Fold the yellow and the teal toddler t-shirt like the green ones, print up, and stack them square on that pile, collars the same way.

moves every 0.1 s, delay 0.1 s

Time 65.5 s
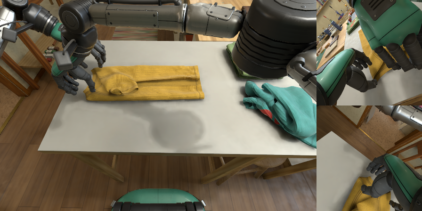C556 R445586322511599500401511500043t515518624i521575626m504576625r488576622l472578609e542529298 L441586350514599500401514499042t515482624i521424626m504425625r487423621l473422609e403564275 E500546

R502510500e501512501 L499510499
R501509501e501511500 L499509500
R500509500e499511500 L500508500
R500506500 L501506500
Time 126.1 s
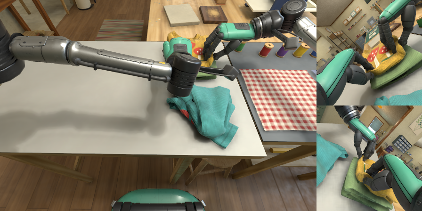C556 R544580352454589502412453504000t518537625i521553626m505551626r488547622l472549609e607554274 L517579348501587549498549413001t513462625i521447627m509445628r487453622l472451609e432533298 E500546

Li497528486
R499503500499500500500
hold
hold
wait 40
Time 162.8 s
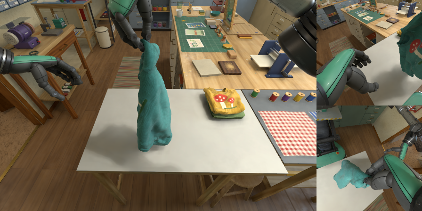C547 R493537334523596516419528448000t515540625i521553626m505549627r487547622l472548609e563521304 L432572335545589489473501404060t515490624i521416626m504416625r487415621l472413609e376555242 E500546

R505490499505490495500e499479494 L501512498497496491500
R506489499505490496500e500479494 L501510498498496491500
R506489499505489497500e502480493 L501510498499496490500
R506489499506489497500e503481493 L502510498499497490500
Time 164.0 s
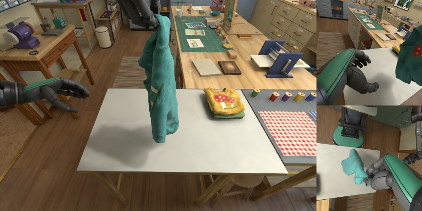C547 R500525334524584549456554429000t515540625i521553626m505549627r487547622l472548609e564499296 L436585333578563492488502401060t515490624i521416626m504416625r487415621l472413609e384573232 E500546

R506491499505489497500e504493495 L505510499499496490500
R506492500506489496500t506543474 L505510498499496490500
R506492499506489496500 L505509498498497491500
R506492499506490496500 L506509498498497491500
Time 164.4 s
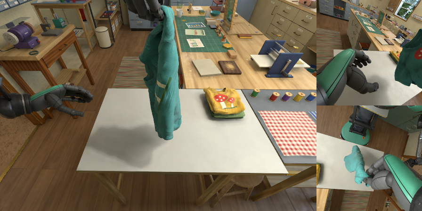C547 R502521335520579559469562428000t515540625i521553626m505549627r487547622l472548609e566495293 L438589333586551496494502400060t515490624i521416626m504416625r487415621l472413609e388579228 E500546

R507493499505490496500 L506510499499497491500
R506493500505490496500e507491492 L506509499499496491500
R505494500504491497500e507488490 L505507499499497492500
R504496499504494498500e506490492 L504505498499498494500
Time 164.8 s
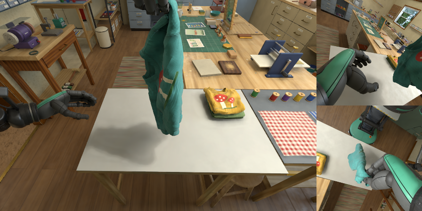C547 R504518335514573567483568429000t515540625i521553626m505549627r487547622l472548609e568493291 L441592333592539499499501400060t515490624i521416626m504416625r487415621l472413609e393585225 E500546

R503497499503496498500 L502505499499499496500
R501498500501497499500 L502503500500499498500
hold
hold
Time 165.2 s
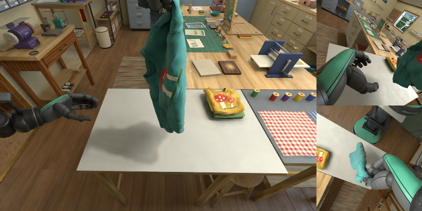C547 R505517335512571570488571430000t515540625i521553626m504549627r487547622l472548609e570491289 L442594332594535501501500400060t515490624i521416626m504416625r487415621l472413609e395587224 E500546

hold
hold
hold
hold
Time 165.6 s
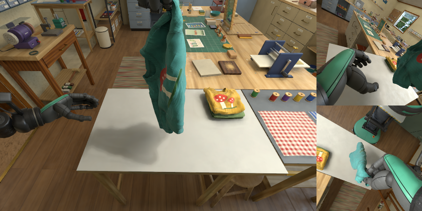C547 R505517335512571569488570430000t515540625i521553626m504549627r487547622l472548609e570491289 L442594332594535501501500400060t515490624i521416626m504416625r487415621l472413609e395587224 E500546

hold
hold
hold
hold
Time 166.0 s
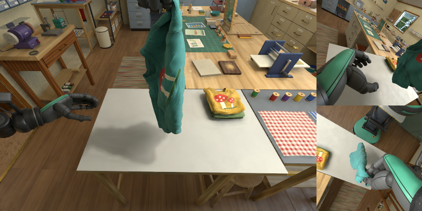C547 R505517335512571569488570430000t515540625i521553626m504549627r487547622l472548609e570491289 L442594332594535501501500400060t515490624i521416626m504416625r487415621l472413609e395587224 E500546

hold
hold
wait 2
L504501504500502499500
L508502508499504498500
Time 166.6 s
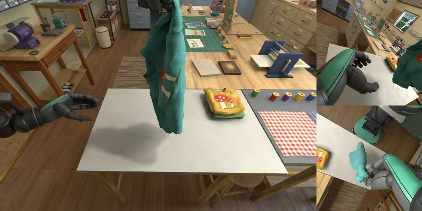C547 R505517335512571569488570430000t515540625i521553626m504549627r487547622l472548609e570491289 L442594332594535501501500400060t515490624i521416626m504416625r487415621l472413609e395587224 E500546

L514505513499506497500
L519507516499507497500
L522508518499509497500
L524508518499510496500
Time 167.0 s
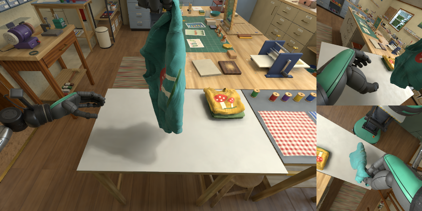C547 R505517335512571569488570430000t515540625i521553626m504549627r487547622l472548609e570491289 L447596337595531493493499400060t515490624i521416626m504416625r487415621l472413609e397589232 E500546

L524509517499510496500
L524509516499510496500
L523509515499510496500
L523509514499511496500
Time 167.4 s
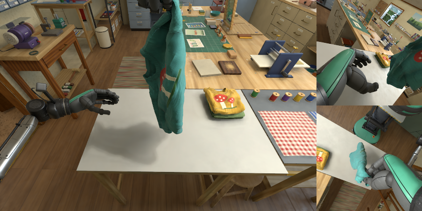C547 R505517335512571569488570430000t515540625i521553626m504549627r487547622l472548609e570491289 L456599343594525479478498402060t515490624i521416626m504416625r487415621l472413609e403592246 E500546

L523509513499511496500
L522509512499510496500
L521509511499510496500
L520509509499510497500
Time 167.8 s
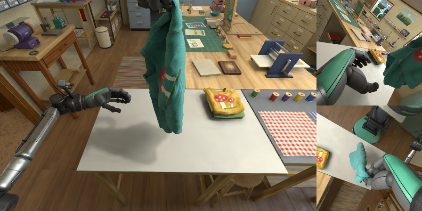C547 R505517335512571569488570430000t515540625i521553626m504549627r487547622l472548609e570491289 L466603348592518464464499407060t515490624i521416626m504416625r487415621l472413609e412593260 E500546

L520508507499509497500
L520509505499507497500
L521509500499506497500
L522509494498506498500
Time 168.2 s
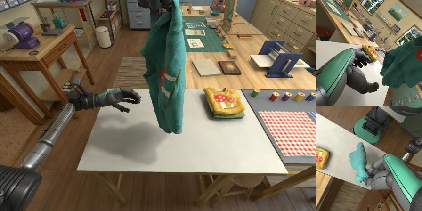C547 R505517335512571569488570430000t515540625i521553626m504549627r487547622l472548609e570491289 L474606351587512452452500412060t515490624i521416626m504416625r487415621l472413609e420590271 E500546

L524509488498506498500
L525508485498506497500
L523508483498506497500
L520507483498505497500
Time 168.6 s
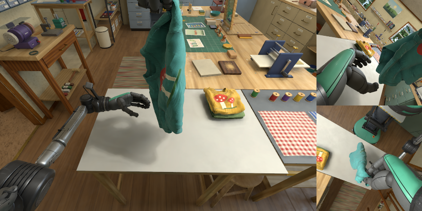C547 R505517335512571569488570430000t515540625i521553626m504549627r487547622l472548609e570491289 L483610347583507444444500417060t515490624i521416626m504416625r487415621l472413609e426592272 E500546

L515505485499504498500
L511503489500503499500
L506502494
hold
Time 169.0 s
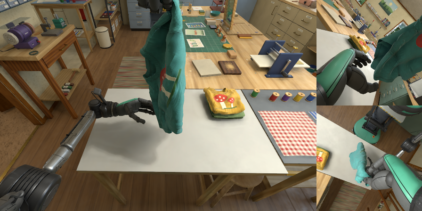C547 R505517335512571569488570430000t515540625i521553626m504549627r487547622l472548609e569491289 L490612341579504439439500421060t515490624i521416626m504416625r487415621l472413609e429594270 E500546

hold
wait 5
L501499499t500495500i500504500m500505500r500505500l500505500
L503499497t501489500i500505500m500503500
L506499494t500498500i500502500m500502500r500502500l500502500
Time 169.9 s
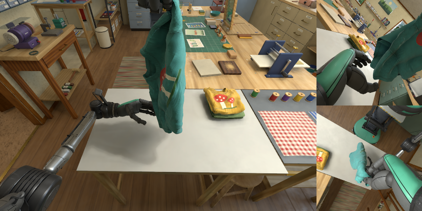C547 R505517335512571569488570430000t515540625i521553626m504549627r487547622l472548609e570491289 L491612340579504439439500421058t515490624i521417626m504417625r487416621l472414609e429594270 E500546

L508500492t500495500i500503500m500502500r500501500l500501500
L509499491499500499500t499502500i500501500r500501500
L510499491i500501500
L511499490
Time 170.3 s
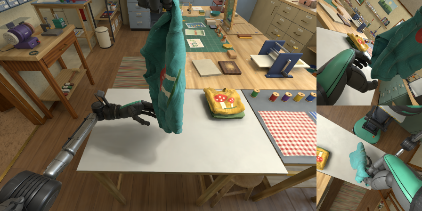C547 R505517335512571569488570430000t515540625i521553626m504549627r487547622l472548609e570491289 L494612337579504439439500421048t515484624i521421626m504420625r487419621l472418609e429596267 E500546

L511499490
L511499490
L511499490e497504492
L510499491
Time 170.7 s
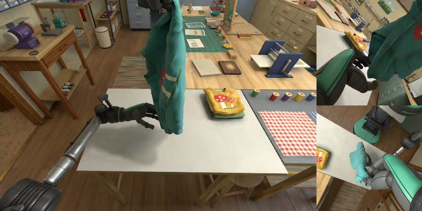C547 R505517335512571569488570430000t515540625i521553626m504549627r487547622l472548609e570491289 L498612334579503439439500421049t515485624i521421626m504421625r487420621l472418609e429598264 E500546

L508500492
L506499494
L505500495
L503500497
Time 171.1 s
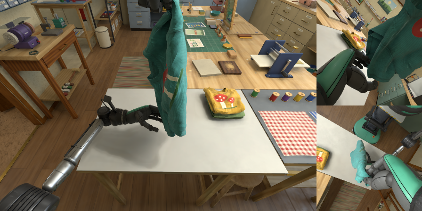C547 R505517335512571569488570430000t515540625i521553626m504549627r487547622l472548609e570491289 L502612331579503439439500421049t515485624i521421626m504421625r487420621l472418609e429599261 E500546

hold
hold
hold
hold
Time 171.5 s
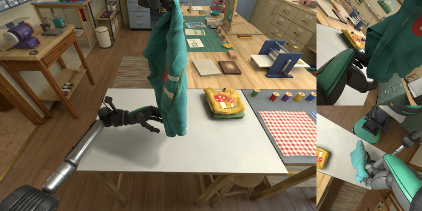C547 R505517335512571569488570430000t515540625i521553626m504549627r487547622l472548609e569491289 L502612330579503439439500421049t515485624i521421626m504421625r487420621l472418609e429599261 E500546

hold
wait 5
Lt500499500i500501500m500501500r500501500l500501500
Lt500495500i500505500m500505500r500505500l500505500
Ll500505500
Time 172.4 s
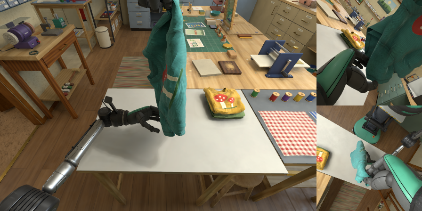C547 R505517335512571569488570430000t515540625i521553626m504549627r487547622l472548609e569491289 L502612330579503439439500421049t515485624i521421626m504421625r487420621l472418609e429599261 E500546

Li500506500m500505500r500505500l500505500
Lt500496500i500506500m500505500r500505500l500505500
Lt500496500i500506500m500505500r500505500l500505500
Li500506500m500505500r500505500l500505500
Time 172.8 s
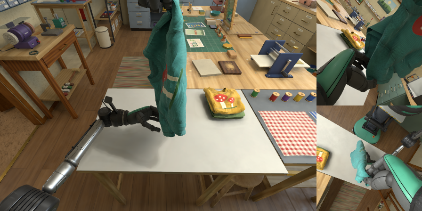C547 R505517335512571569488570430000t515540625i521553626m504549627r487547622l472548609e569491289 L502612330579503439439500421038t515480624i521428626m504427625r487426621l472424609e429599261 E500546

Lt500496500i500506500m500505500r500505500l500505500
Lt500496500i500506500m500505500r500505500l500505500
Lt500496500i500506500m500505500r500505500l500505500
Lt500496500i500506500m500505500r500504500l500505500
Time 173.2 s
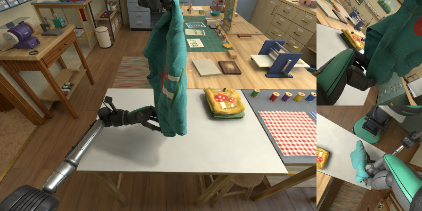C547 R505517335512571569488570430000t515540625i521553626m504549627r487547622l472548609e569491289 L502612330579503439439500421027t515476624i521435626m504433625r487433621l472431609e429599261 E500546

Lt500495500i500506500m500505500r500504500l500505500
Lt500495500i500506500m500505500r500505500l500505500
Lt500495500i500507500m500505500l500505500
Lt500495500i500507500m500505500r500505500l500505500
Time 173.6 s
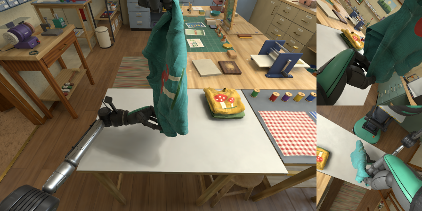C547 R505517335512571569488570430000t515540625i521553626m504549627r487547622l472548609e569491289 L502612330579503439439500421015t515470624i521442626m504439625r487438621l472437609e429599261 E500546

Lt500495500i500507499m500505500r500505500l500505500
Lt500495500i500507498m500505500r500505500l501505500
Lt500495500m500505500r500505500l501505500
Lt500495500m500505500r500505500l500505500
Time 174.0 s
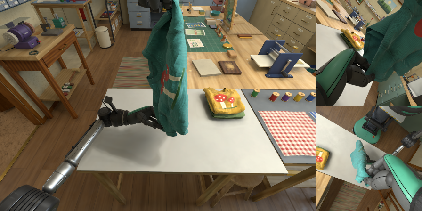C547 R505517335512571569488570430000t515540625i521553626m504549627r487547622l472548609e569491289 L502612330579503439439500421003t515465625i521450625m504445626r487444621l472443609e429599261 E500546

Lt500493499m500506499r500505500l500505500
Lt500492499m500506499r500505500l500505500
Lt500494498i500502499m500502499r500505500
Lt502477492i499511496m501506497
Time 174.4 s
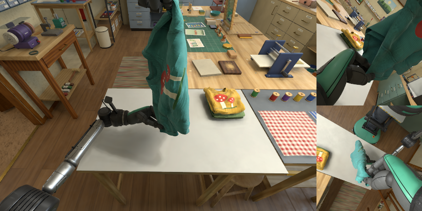C547 R505517335512571569488570430000t515540625i521553626m504549627r487547622l472548609e569491289 L502612330579503439439500421000t515464625i521449626m504450626r487450622l472449609e429599261 E500546

Lt504463481i497520491m501510494
Lt506456474i496526487m501512493
Lm501512493
hold
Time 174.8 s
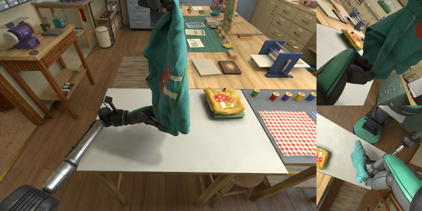C547 R505517335512571569488570430000t515540625i521553626m504549627r487547622l472548609e569491289 L502612330579503439439500421000t516460625i523449626m504452625r487453622l472451609e429599261 E500546

Lt505457474
hold
Lm500512493
hold
hold
Li496527486
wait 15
R502500500 L495498500501499501500
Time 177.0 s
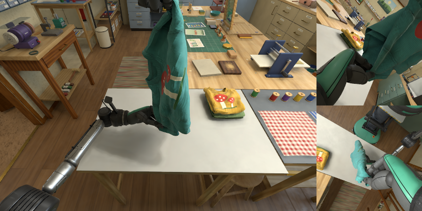C547 R505517335512571569488570430000t515540625i521553626m504549627r487547622l472548609e569491289 L502612330579503439439500421000t516460625i522448626m504452625r487453622l472451609e429599261 E500546

R503500500 L490497500502499503500
R504500500 L483495501503498504500
R505500499 L479493501504497505500
R507501500 L474491501504496506500
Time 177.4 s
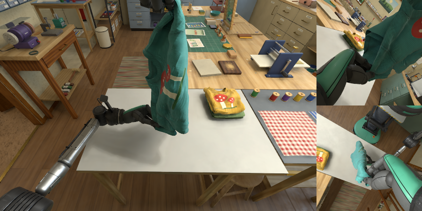C547 R506517335512571569488570430000t515540625i521553626m504549627r487547622l472548609e570491289 L497611330580509441441499419000t516460625i522448626m504452625r487453622l472451609e426599259 E500546

R508501500 L472490500504496507500
R509502500 L472488501504496507500
R509502500 L473488501505496507500
R509502501 L474487501505496507500
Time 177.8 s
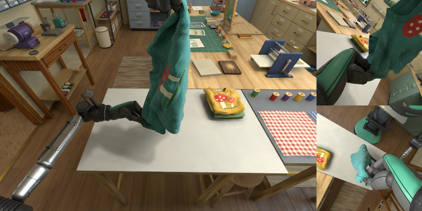C547 R509518335512571569488570430000t515540625i521553626m504549627r487547622l472548609e573492289 L486607331582520447446499416000t516460625i522448626m504453625r487453622l472451609e417597255 E500546

R509502501 L474486501505496507500
R509502500 L475485501504496507500
R509502500 L477485501505496507500
R509502501 L478484501505495507500
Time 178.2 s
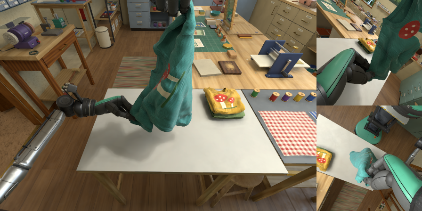C547 R513519335512571569488570430000t515540625i521553626m504549627r487547622l472548609e577493289 L476601332582532453451499413000t516460625i522448626m504453625r487453622l472451609e409594252 E500546

R510503501 L479483501505495508500
R510504501e509500496 L480481501505495508500
R510504501 L480479501505495508500
R511503501 L480479500505495509500
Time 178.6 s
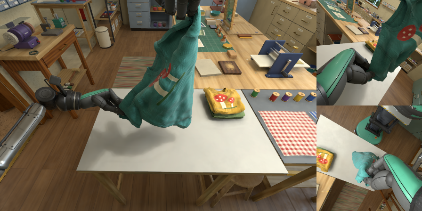C547 R517521336512571570488570430000t515540625i521553626m504549627r487547622l472548609e580494288 L467595332581545462457501410000t516460625i522448626m504453625r487453622l472451609e401590249 E500546

R511504501 L481477500505495509500
R512505501 L481475501506495509500m501511494
R511505501 L482474501506495509500
R512505501 L483473501505495510500e482479497
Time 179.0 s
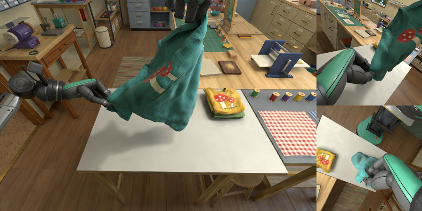C547 R521522336512571569488570430000t515540625i521553626m504549627r487547622l472548609e584495287 L459585333577558472464503407000t516460625i522448626m504453624r487453622l472451609e394584247 E500546

R511505501 L484473500505495510500e482478497
R511506501 L485473501506495509500
R511506501 L486474500506495509500
R511505502 L488474501505495509500
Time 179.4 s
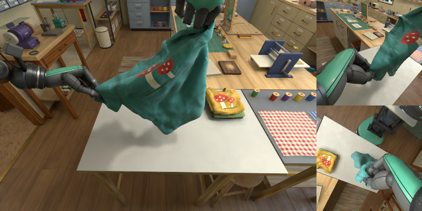C547 R526525337512571569488570430000t515540625i521553626m504549627r487547622l472548609e588497286 L452575334570570482471505405000t516460625i521448626m504454624r487453622l472451609e387576245 E500546

R510506501 L490475501505495509500
R510506501 L491476502505494510500
R510505501 L492476502504494510500
R510505501 L492477502503494510500
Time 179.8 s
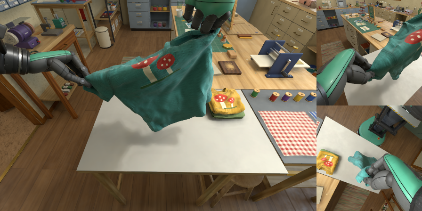C547 R530528337512571569488570430000t515540625i521553626m504549627r487547622l472548609e592499285 L448565335560580493477509403000t516460625i522448626m504454624r487453622l472451609e382568246 E500546

R509505501 L493478501503494510500
R509506501 L493478501503494511500
R509506501 L494478502503494511500
R509506501 L495478502503494510500
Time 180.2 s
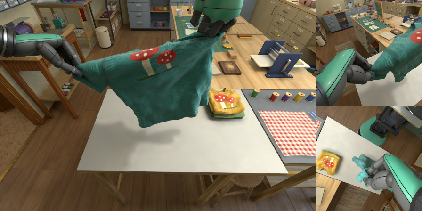C547 R534530338512571569488570430000t515540625i521553626m504549627r487547622l472548609e595501284 L444556336548588501484510402000t516460625i522448626m504454624r487453622l472451609e379560248 E500546

R509505501 L495478502504494510500
R509506501 L495478502504494510500
R509506500e507501495 L496478502503494511500
R509506500 L497478502503494511500
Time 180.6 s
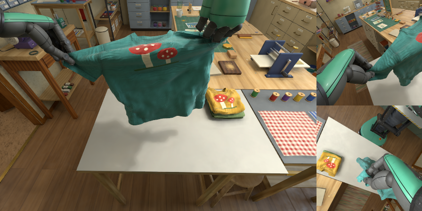C547 R537533338512571569488570430000t515540625i521553626m504549627r487547622l472548609e598503283 L442547337535593509492513401000t516460625i522448626m504454624r487453622l472451609e378553252 E500546

R508505501 L498478502503494511500
R508506501 L498480501503494510500
R507505501 L499483501503495509500
R506504500 L499487501502496507500
